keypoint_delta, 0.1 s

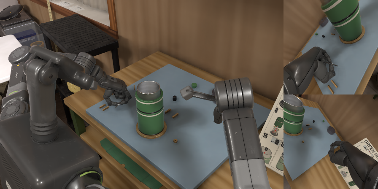R 188 561 587, -1 100 0, 34 1 94, 0, tips 33 78 95, 29 110 122, 5 40 64, -10 38 59, -22 37 54. L -132 700 899, 0 100 0, -97 0 -24, 3, tips 18 -34 106, 18 -59 108, 6 -45 63, -10 -42 56, -22 -41 51. Base. Camera 745, -4 59 81, 100 6 0

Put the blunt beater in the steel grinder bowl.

R501500500499501500499501500t500500500i500500500m500500500r500499500l500500500 L549480511503500501494500501t500496498i501507497m500500500r500499499l501500500 B500500500
